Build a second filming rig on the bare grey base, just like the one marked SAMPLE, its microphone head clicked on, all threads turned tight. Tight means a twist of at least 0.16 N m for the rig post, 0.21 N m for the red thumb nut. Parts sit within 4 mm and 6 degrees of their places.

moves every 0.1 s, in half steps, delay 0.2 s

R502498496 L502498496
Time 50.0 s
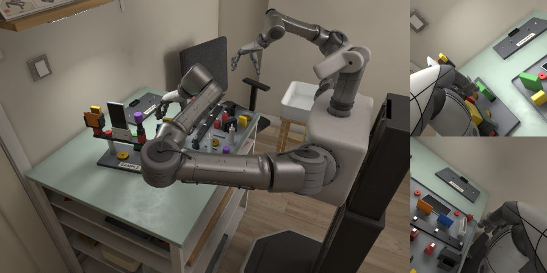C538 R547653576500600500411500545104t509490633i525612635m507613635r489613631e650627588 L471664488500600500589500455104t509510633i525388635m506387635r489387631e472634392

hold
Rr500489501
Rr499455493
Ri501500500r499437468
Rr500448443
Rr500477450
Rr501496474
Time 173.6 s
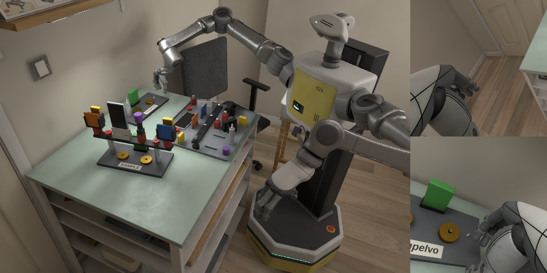C538 R442695605500600500434500575039t514523634i525578636m507578635r489543571e522614638 L549663386500600500586500551104t509510633i525388635m506387635r489387631e658631379

R570484436500502500500
R576484428500504500500
R580482425
R580484425499504497500e481482472
R581484423499504497500
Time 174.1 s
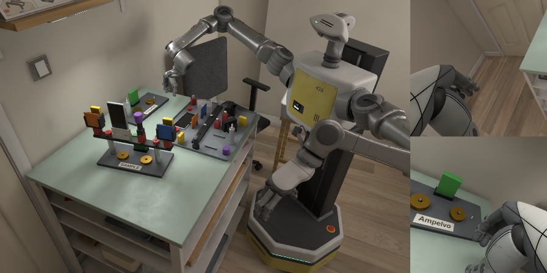C538 R459691589499600500436499577039t514523634i525578636m507578635r489543571e522612637 L549663385500600500586500551104t509510633i525388635m506387635r489387631e658631379

R581484423501504498500
R583484424501504498500
R581484423
R581486423499504497500e463478434
R581488423e462476424
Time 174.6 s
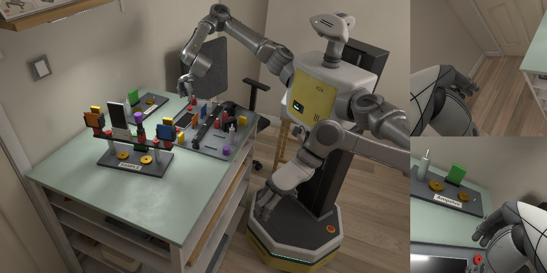C538 R482687567499600500439499579039t514523634i525578636m507578635r489543571e515607627 L549664385500600500586500551104t509510633i525388635m506387635r489387631e658631379

R583488424499504497500e462478415
R583488424e463482409
R583490424499504497500e466482399
R581492423499504497500
R581492423499504497500
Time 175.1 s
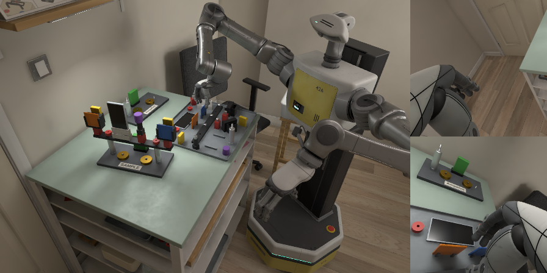C538 R501685549499600500442499581039t514523634i525578636m507578635r489543571e506601604 L549664385500600500586500551104t509510633i525388635m506387635r489387631e658631379

R583494424
R583496424498504499500e489488375
R579500427e498492375
R572504432499504497500e503498386
R556508448
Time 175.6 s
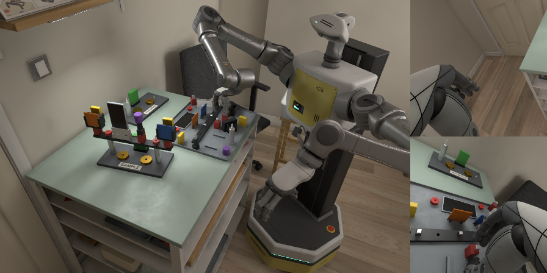C538 R522684528498600500444499583039t514523634i525578636m507578635r489543571e502598573 L550664385500600500586500551104t509510633i525388635m506387635r489387631e658631379

R540508465
R522506485
hold
R502500501
hold
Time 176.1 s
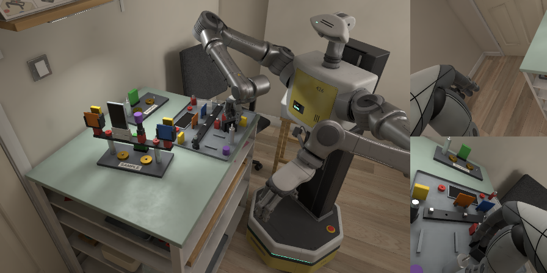C538 R530685520500600500445500584039t514523634i525578636m507578635r489543571e502598559 L550664385500600500586500551104t509510633i525388635m506387635r489387631e658631379

R502502501
R501518503
R498538504
R498552504
R498556504
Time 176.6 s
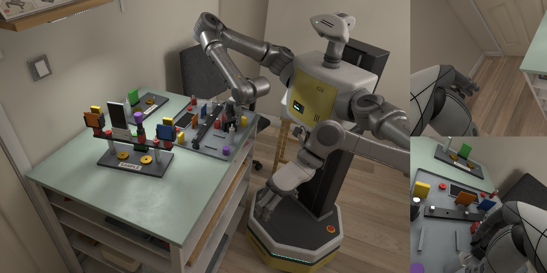C538 R530689520500600500445500584039t514523634i525578636m507578635r489543571e501601557 L550664385500600500586500551104t509510633i525388635m506387635r489387631e658631379

R500548504
R501536503
R501518503
hold
hold
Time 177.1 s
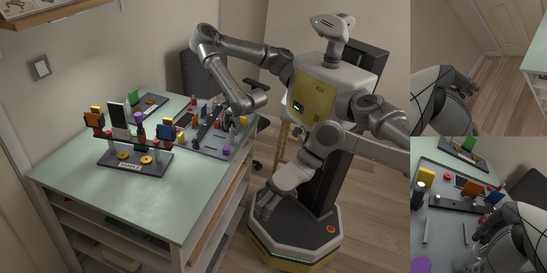C538 R530701520500600500445500584039t514523634i525578636m507578635r489543571e499609553 L550664385500600500586500551104t509510633i525388635m506387635r489387631e658631379

Rt500502500i500496499m500498500
R501500503t501506500i500493499m500495500
Rt501509500i500490500m500492500
Rt502510500i500489500m500490500
Rt500502500i500499500m500499500
Rt501512497i499496498m499495498r500501498
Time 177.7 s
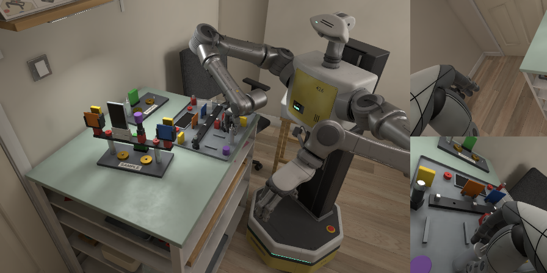C538 R530701520500600500445500584022t515531634i526568636m507570635r489543571e499609553 L550664385500600500586500551104t509510633i525388635m506387635r489387631e658631379

Rt502524491i498491496m499490495r500500497
Rt503529488i498486495m499486494r500500497
R501496503t502527489i498486495r500500497
R501480503t502526490i498484495m500485494r500500497
R501466503t502526490r500500497
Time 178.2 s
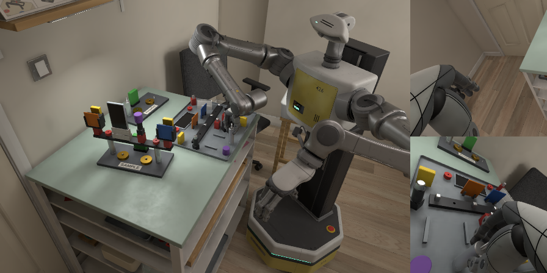C538 R530701520500600500445500584017t516536633i526568635m506569635r489543567e499609553 L550664385500600500586500551104t509510633i525388635m506387635r489387631e658631379

R503462504500502500500t502526490r500501497
R502464501t502527489i497486495r500501497e508476511
R502478501t502527489r500501497e507482504
R501492503t502527490
Rt502527490r500501498
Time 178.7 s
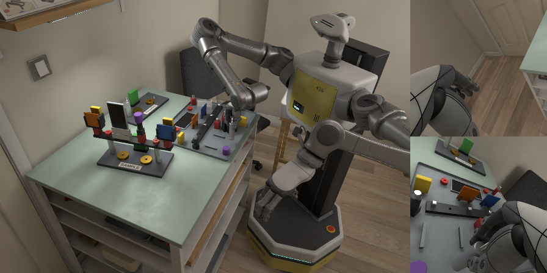C538 R530693520500600500446500584017t516535633i526567635m507569635r489545563e501603556 L550664385500600500586500551104t509510633i525388635m506387635r489387631e658631379

Rt502527489
Rt502527489r500502499
R501498503t502527489
R500498504t502527489
R500500504t502527489
R500500504t502527489
Rt502527489
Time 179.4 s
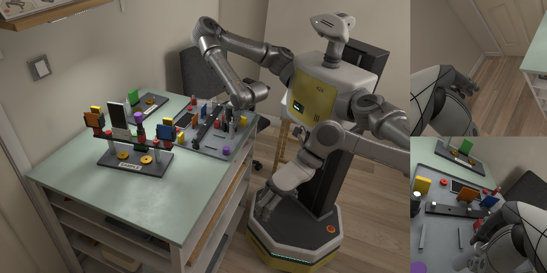C538 R530693520500600500446500584017t516535634i526567635m507569635r489547560e501603557 L550664385500600500586500551104t509510633i525388635m506387635r489387631e658631379

Rt501527489
Rt501527489
R492494510500498500500t501527489
R480486523500494500500t501527489
R462476541499488502500t501527489
R445468559499484502500t501527489
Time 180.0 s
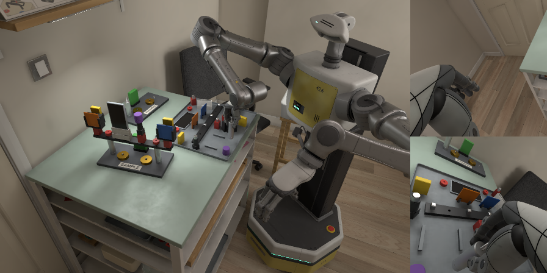C538 R527691523500600500443500582017t516535634i526567635m507569635r489547560e500602560 L550664385500600500586500551104t509510633i525388635m506387635r489387631e658631379

R433464568500482500500t501527489
R427464574502482501500t501527489e518484633
R425468575501480503500t501527489e529486634
R425472575501480503500t501527489
R425476575502480501500t501527489
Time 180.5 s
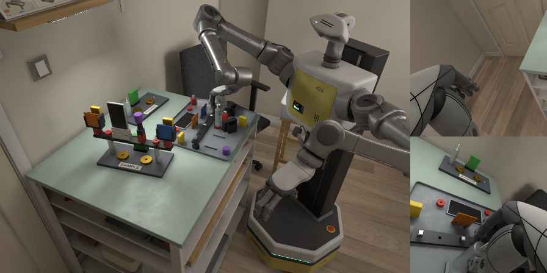C538 R510683539500600500431500573017t516535634i526567635m507569635r489547560e504598594 L549664385500600500586500551104t509510633i525388635m506387635r489387631e658631379

R423480579502478501500t501527489
R423484579501478503500t501527489
R424488577501480503500t501527489
R421492578501480503500t501527489
R421494578501478503500t501527489
